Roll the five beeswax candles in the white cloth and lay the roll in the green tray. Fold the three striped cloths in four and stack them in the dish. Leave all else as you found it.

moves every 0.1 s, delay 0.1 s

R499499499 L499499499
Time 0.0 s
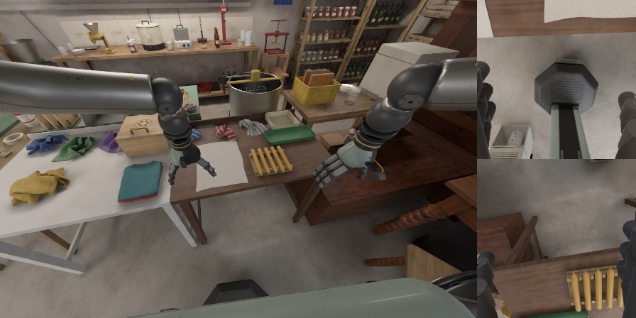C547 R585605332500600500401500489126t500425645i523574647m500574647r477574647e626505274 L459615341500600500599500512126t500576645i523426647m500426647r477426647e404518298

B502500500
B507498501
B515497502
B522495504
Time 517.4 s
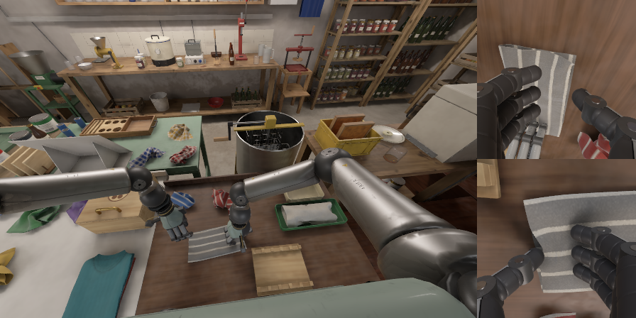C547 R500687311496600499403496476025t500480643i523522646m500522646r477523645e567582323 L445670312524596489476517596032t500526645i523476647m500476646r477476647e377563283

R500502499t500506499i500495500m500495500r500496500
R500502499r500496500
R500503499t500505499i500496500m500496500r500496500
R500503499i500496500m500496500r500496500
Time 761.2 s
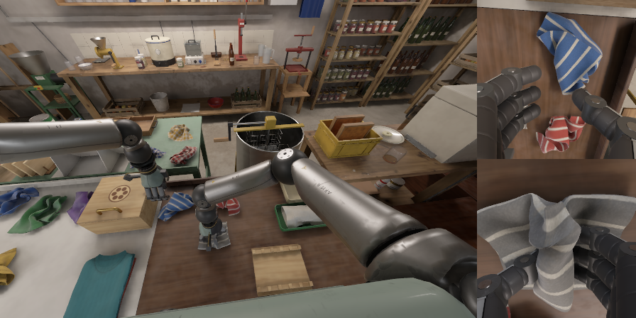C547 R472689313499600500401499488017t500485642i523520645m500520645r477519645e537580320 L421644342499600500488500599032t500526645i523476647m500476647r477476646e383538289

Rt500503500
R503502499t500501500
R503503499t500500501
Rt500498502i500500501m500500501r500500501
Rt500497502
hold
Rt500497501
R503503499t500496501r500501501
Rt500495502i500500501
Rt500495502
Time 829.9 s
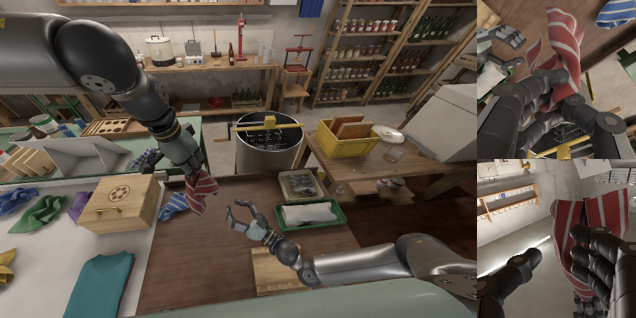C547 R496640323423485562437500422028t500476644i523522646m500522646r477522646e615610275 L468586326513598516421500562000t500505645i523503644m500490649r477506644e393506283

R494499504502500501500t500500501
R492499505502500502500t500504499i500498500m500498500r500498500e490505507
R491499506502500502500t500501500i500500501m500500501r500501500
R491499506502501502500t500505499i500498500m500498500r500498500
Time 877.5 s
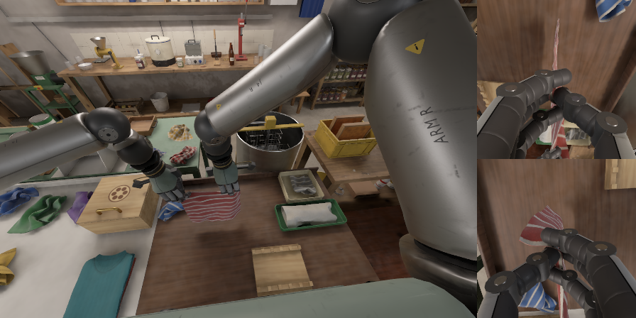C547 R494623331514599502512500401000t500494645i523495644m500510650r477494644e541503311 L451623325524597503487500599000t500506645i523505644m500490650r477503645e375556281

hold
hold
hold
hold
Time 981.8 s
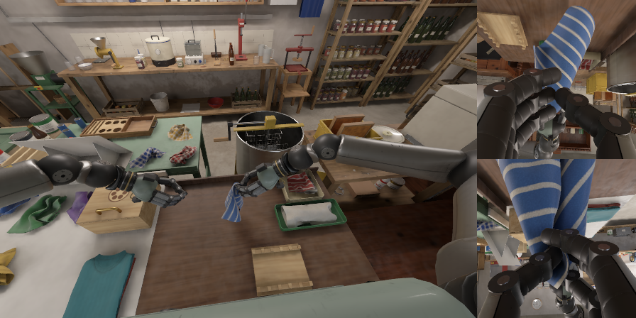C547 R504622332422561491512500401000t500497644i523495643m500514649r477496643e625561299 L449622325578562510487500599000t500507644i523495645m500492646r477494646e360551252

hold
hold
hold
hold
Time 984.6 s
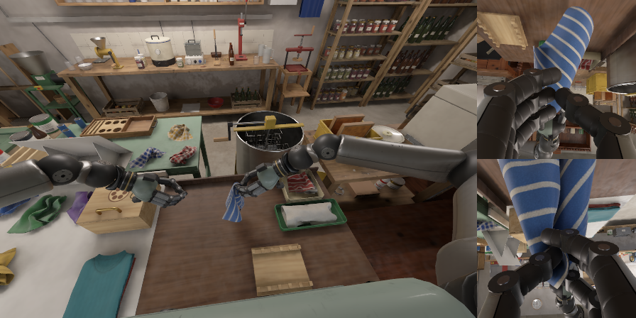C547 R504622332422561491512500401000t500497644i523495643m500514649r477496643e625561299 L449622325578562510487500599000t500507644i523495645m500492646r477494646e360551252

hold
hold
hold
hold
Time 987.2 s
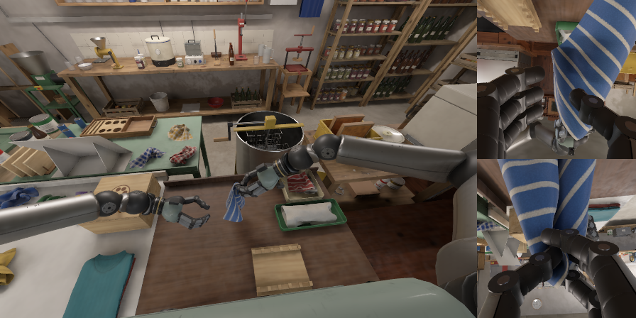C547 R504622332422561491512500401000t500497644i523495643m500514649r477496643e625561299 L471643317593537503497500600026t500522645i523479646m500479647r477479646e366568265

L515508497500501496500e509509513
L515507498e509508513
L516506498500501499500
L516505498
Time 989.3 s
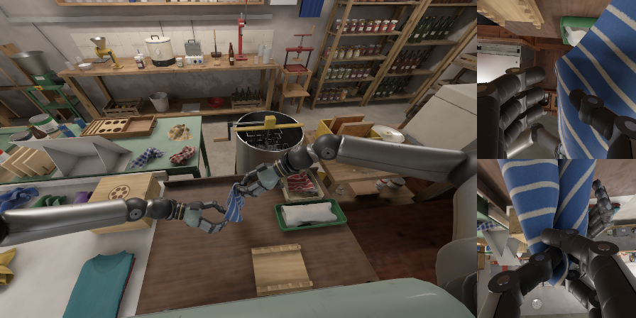C547 R504622332421561491512500401000t500497644i523495643m500514649r477496643e625561299 L487650317594533501499500600025t500522645i523480647m500480646r477480646e374577274

Lt500496501i500506500m500505500r500505500
Lt500497501m500505500
Lt500496500i500505500m500505500r500505500
Lt500495500i500506500m500505500r500505500
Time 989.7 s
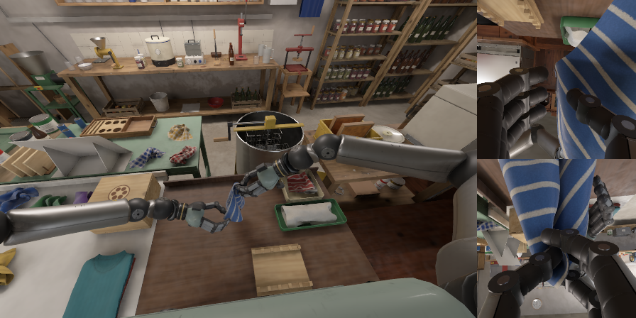C547 R504622332421561491512500401000t500497644i523495643m500514649r477496643e625561299 L488651317594533501499500600017t500519645i523484647m500484647r477484646e374577274

Lt500495500i500506500m500505500r500505500
Lt500495500i500505500m500505500r500505500
Lt500495500i500506500m500505500r500505500
Lt500495500i500506500m500505500r500505500
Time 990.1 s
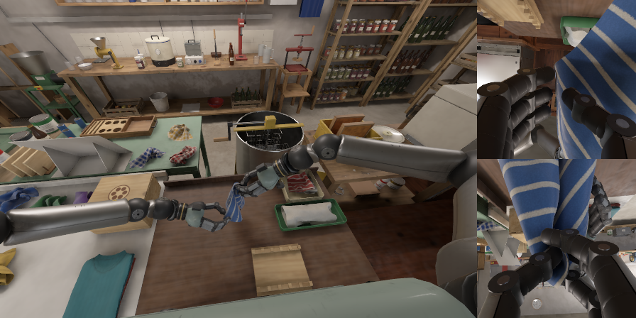C547 R504622332421561491512500401000t500497644i523495643m500514649r477496643e625561299 L488651317594533501499500600006t500514645i523490647m500490647r477489647e374577274

Lt500495500m500505500r500505500
Lt500495500m500504500r500505500
Lt500494500i500505500m500506500r500505500
Lt500493499i500505500m500507499r500505500
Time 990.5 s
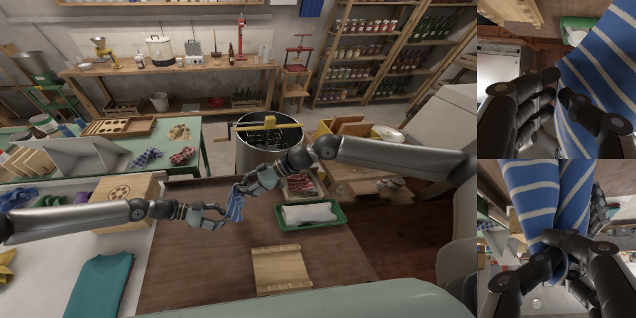C547 R504622332421561491512500401000t500497644i523495643m500514649r477496643e625561299 L487651317594533501499500600001t500511646i523495647m500492648r477495647e374577274

Lt500496498i500502499m500504498r500501499
Lt500490496i500504498m500508497r500504499
Lt500485493i500506497m500511495r500506497
Lt500483492i500507497m500513495r500507497
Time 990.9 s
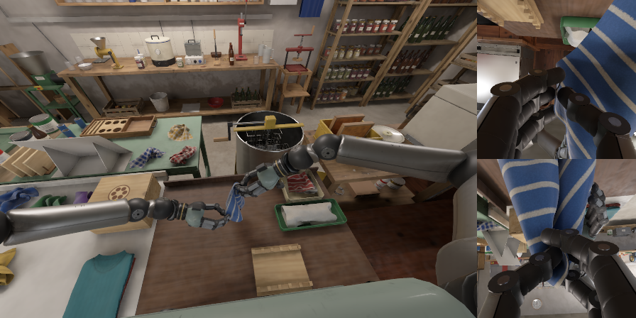C547 R504622332421561491512500401000t500497644i523495643m500514649r477496643e625561299 L487651317594533501499500600001t500510646i523500646m500491648r477499646e374577274

Lt500483492i500505498
Lm500513495r500503499
hold
hold
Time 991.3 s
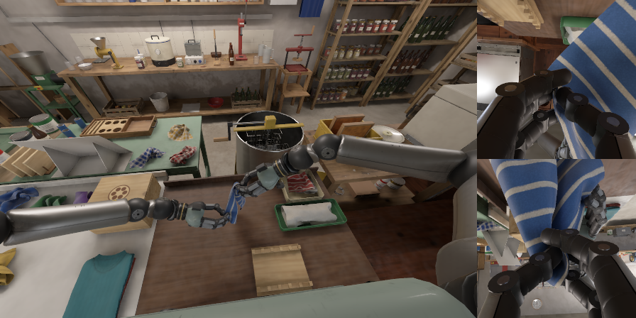C547 R504622332421561491512500401000t500497644i523495643m500514649r477496643e625561299 L487651317594533501499500600000t500508646i523505644m500490649r477504644e374577274

hold
hold
hold
hold
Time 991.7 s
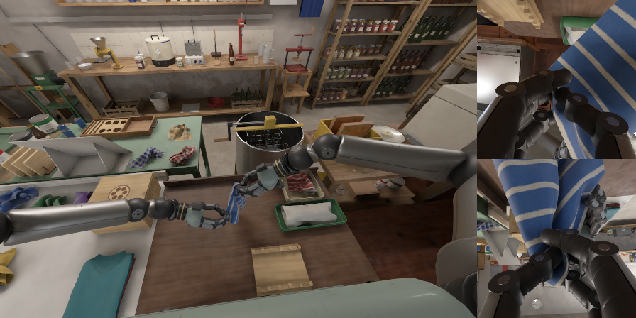C547 R504622332421561491512500401000t500497644i523495643m500514649r477496643e625561299 L487651317594533501499500600000t500508646i523505644m500490649r477504644e374577274

hold
hold
hold
hold
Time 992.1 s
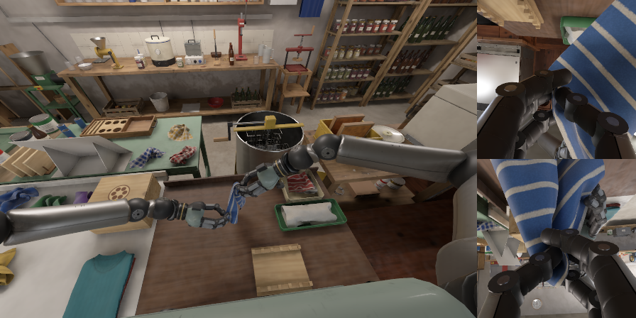C547 R504622332421561491512500401000t500497644i523495643m500514649r477496643e625561299 L488651317594533501499500600000t500508646i523505644m500490649r477504644e374577274

hold
hold
hold
hold
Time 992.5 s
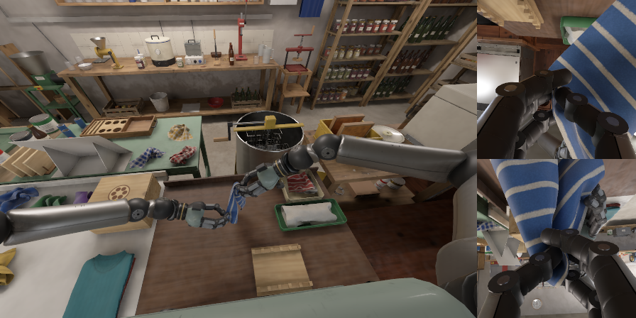C547 R504622332421561491512500401000t500497644i523495643m500514649r477496643e625561299 L488651317594533501499500600000t500508646i523505644m500490649r477504644e374577274

hold
hold
hold
hold
hold
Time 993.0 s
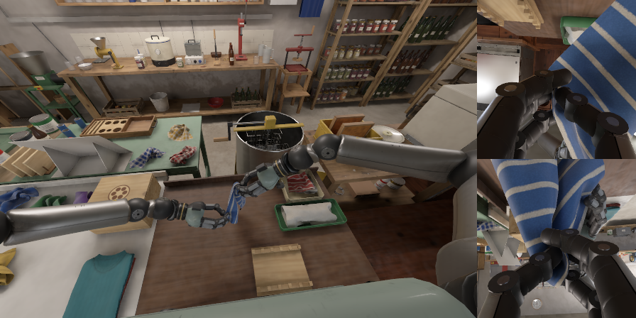C547 R504622332421561491512500401000t500497644i523495643m500514649r477496643e625561299 L488651317594533501499500600000t500508646i523505644m500490649r477504644e374577274

hold
R500499499500500499500 L498498499500499502500
R500498499500500497500 L495497499500499504500
R499497500501500496500 L492495499500500506500
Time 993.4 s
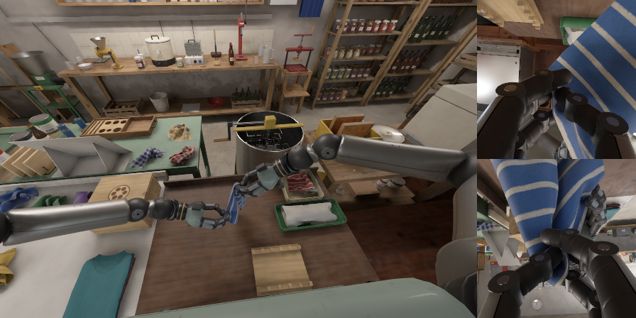C547 R504622332422562491512500401000t500497644i523495643m500514649r477496643e624560300 L487650317594535502498500600000t500508646i523505644m500490649r477504644e373575274

R499496500501500495500 L489493500500500508500
R499496500501500493500 L487492500500499510500
R499496500501500492500 L485492501500499511500
R499496500501500492500 L485490501499499512500
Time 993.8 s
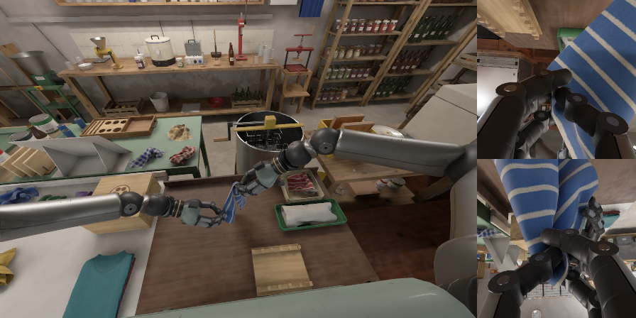C547 R504621332428569492512500401000t500497644i523495643m500514649r477496643e621557303 L482648317588547503497500600000t500507646i523505644m500489649r477504644e370568272

R499496501501500492500 L485489501499499512500
R499497500501500492500 L486490501499499511500
R500497500501500492500 L486490502500499511500e498480501
R499498499501500492500 L486490502500499512500
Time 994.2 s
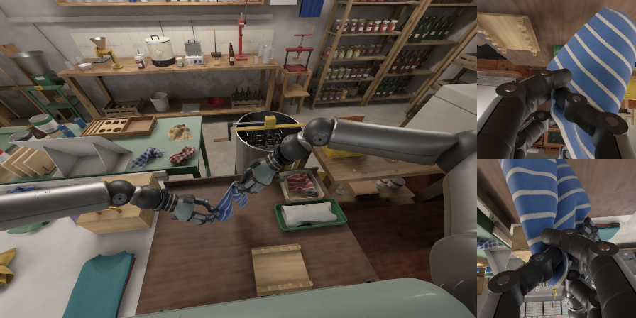C547 R504620333437577493512500401000t500497644i523495643m500514649r477496643e617553308 L475644318579561504494501600000t500507645i523505644m500489649r477504644e368560271

R499498499501500492500 L487489502499500512500
R499498499501500492500 L487489502499500511500
R499499500501500493500 L487489502499499511500
R499500499501500493500 L487489502499499511500
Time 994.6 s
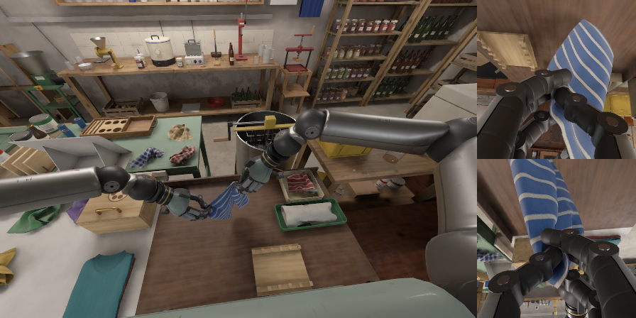C547 R503620333447584494511500401000t500497644i523495643m500514649r477496643e611549312 L468639320567574504493501600000t500507645i523505644m500489649r477504644e368552272

R499499498501500493500 L488489502500499511500
R499499498501500492500 L488488503500499511500
R499500498501500492500 L488488502499499511500
R499501499501500493500 L488488503499499511500
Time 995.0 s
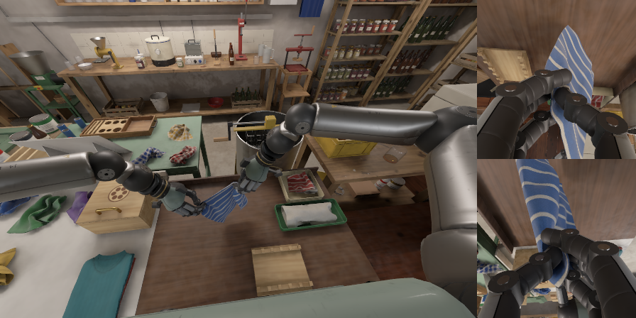C547 R503620333456590495511500401000t500497644i523495643m500514649r477496643e604546316 L463635321554584504491501600000t500507645i523505644m500489649r477504644e369546273

R499501498501500493500 L488488503499499511500
R499501498501500493500 L488488503499499511500
R499501498501500493500e481490508 L489488503500499511500
R498501498501500493500 L489487504500500511500
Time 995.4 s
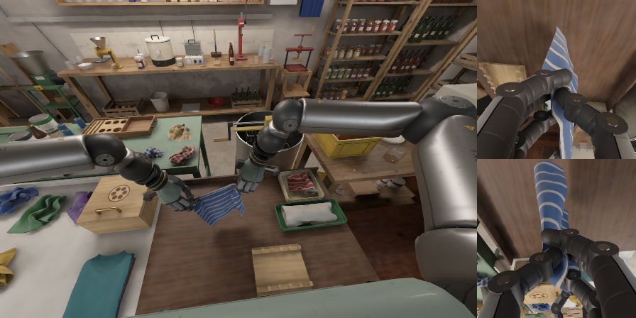C547 R502621332466594496511500401000t500497644i523495643m500514649r477498644e597542320 L457630323540592504489501599000t500507645i523505644m500489649r477504644e373539277

R499502497501500493500 L490487504499500510500
R499502497501500494500 L491488503499499509500e512482510
R499502498500500495500 L492490502500499508500
R500501498500500496500 L494492501500499507500
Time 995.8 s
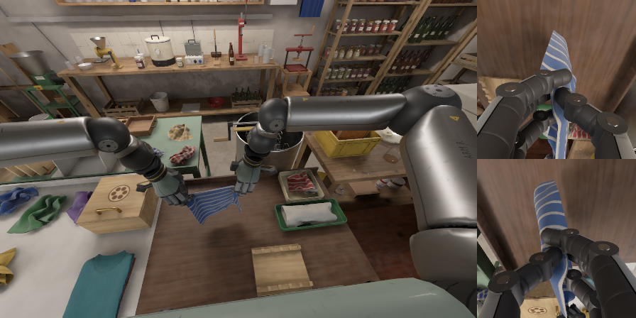C547 R501622332476597498512500401000t500497644i523495643m500514649r477498644e589540322 L452625325526596503488500599000t500507645i523505644m500489649r477503645e377532280

R501501498500500497500 L495494500499499505500
hold
hold
hold
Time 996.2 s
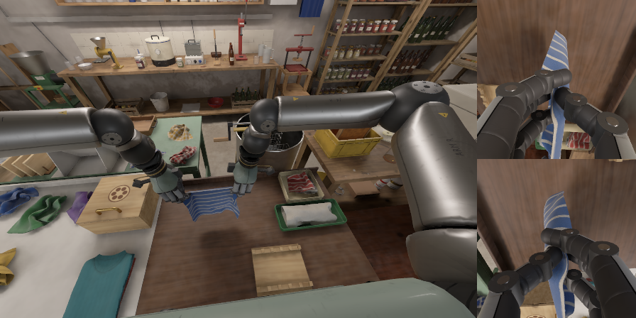C547 R500623331479598497512500401000t500497644i523495643m500514649r477498644e587539323 L451623325521598503487500599000t500507645i523505644m500489649r477501646e379530282

hold
hold
hold
hold
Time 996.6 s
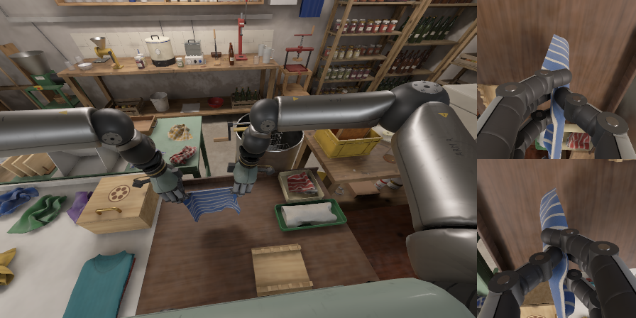C547 R500623331479598497512500401000t500497644i523495643m500514649r477498644e587539323 L451623325521598503487500599000t500507645i523505644m500489649r477501646e379530282

hold
hold
hold
hold
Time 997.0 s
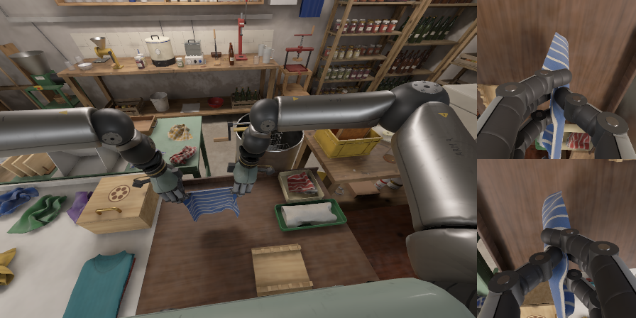C547 R500623331479598497512500401000t500497644i523495643m500514649r477498644e587539323 L451623325521598503487500599000t500507645i523505644m500489649r477501646e379530282

hold
hold
hold
hold
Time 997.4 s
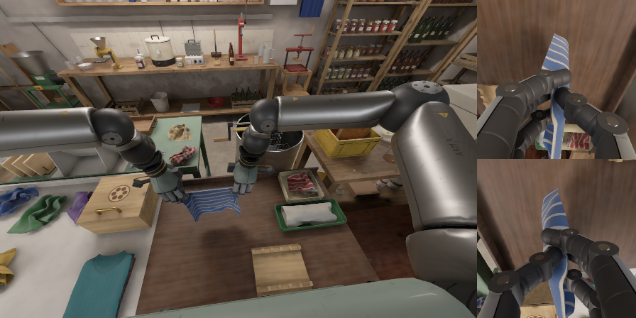C547 R500623331479598497512500401000t500497644i523495643m500514649r477498644e587539323 L451623325521598503487500599000t500507645i523505644m500489649r477501646e379530282

hold
hold
hold
hold
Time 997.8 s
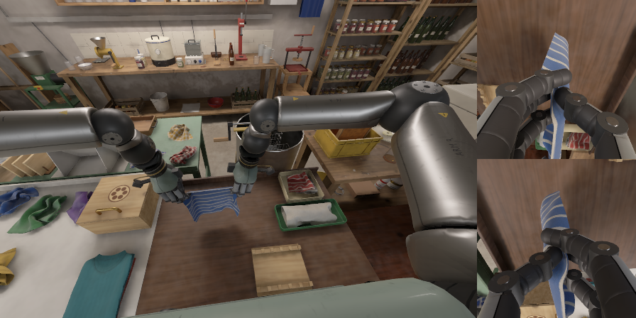C547 R500623331479598497512500401000t500497644i523495643m500514649r477498644e587539323 L451623325521598503487500599000t500507645i523505644m500489649r477501646e379530282

hold
hold
hold
hold
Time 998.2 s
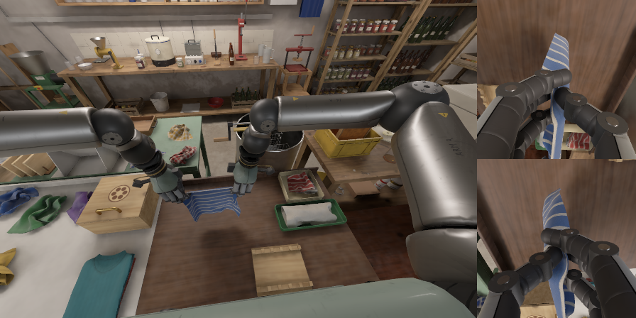C547 R500623331479598497512500401000t500497644i523495643m500514649r477498644e587539323 L451623325521598503487500599000t500507645i523505644m500489649r477501646e379530282

hold
hold
hold
hold
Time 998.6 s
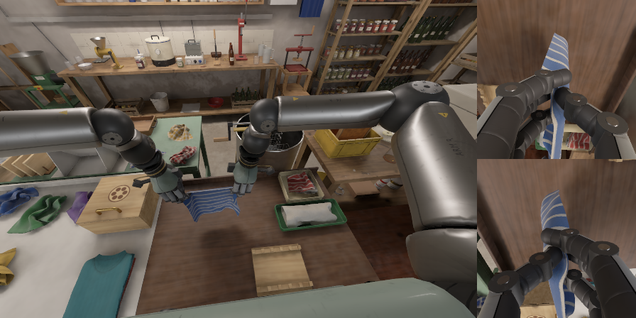C547 R500623331479598497512500401000t500497644i523495643m500514649r477498644e587539323 L451623325521598503487500599000t500507645i523505644m500489649r477501646e379530282

R502500499501500498500e496496501 L500501499500500501500
R502501499501500497500e490491501 L500502499500500503500
R501503499501500495500e486488502 L500503499500500505500
R501504499501500493500 L501504499500501507500
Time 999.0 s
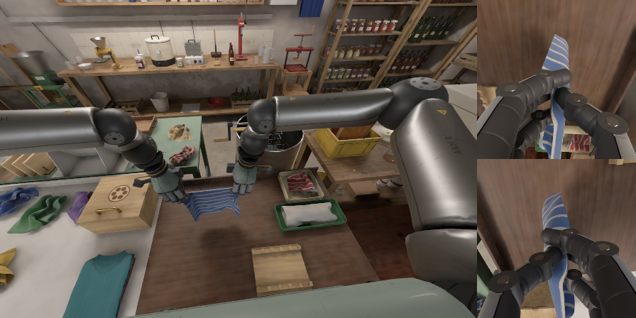C547 R500623331483598498512500401000t500497644i523495643m500514649r477498644e583535324 L451623325518598503488500599000t500507645i523505644m500489649r477501646e381529284

R500504499501500492500e474486503 L502506499499501508500
R500505499501500491500e470481502 L502507499499500509500
R500505500501501491500e471484501 L502506499499500509500
R500504499501501493500e475489500 L502504499499500508500
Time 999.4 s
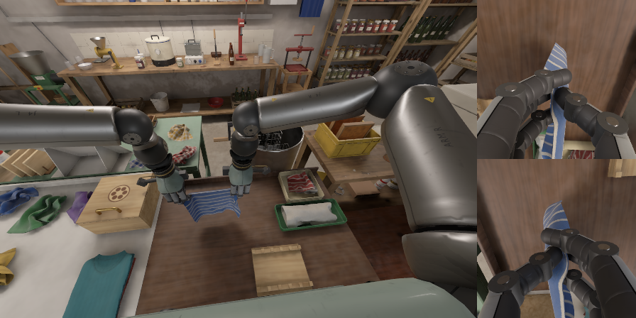C547 R500626331496600500512500401000t500497644i523495643m500514649r477498644e571529324 L451626325505600501488499599000t500507645i523505644m500489649r477501645e390527291

R500503499501500494500e480492500 L502503499499500506500
R501502499501500496500e485493499 L501502499500500504500
R501501499500500498500e491495499
L501500498
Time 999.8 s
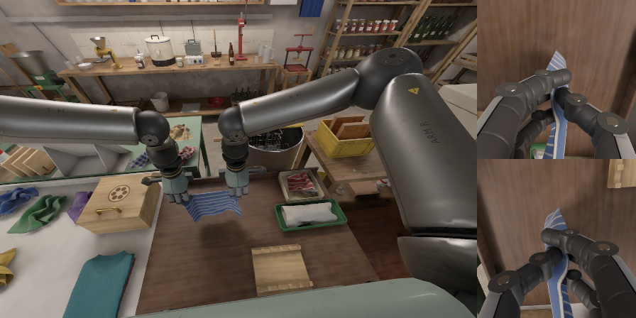C547 R500627331504600501512501401000t500497644i523495643m500514649r477498644e564525324 L451628325497600500488500599000t500507645i523505644m500489649r477501645e394526294

hold
hold
hold
hold
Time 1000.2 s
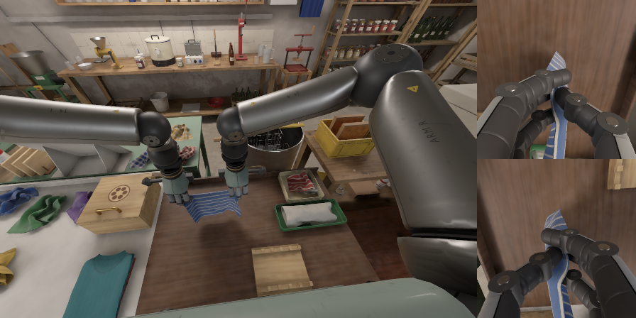C547 R500628331504600501512500401000t500497644i523495643m500514649r477498644e564525324 L451628325497600500488499599000t500507645i523505644m500489649r477501645e394526295

hold
hold
R501501498 L501501499
R501504497 L501504498
R501507497 L501507497
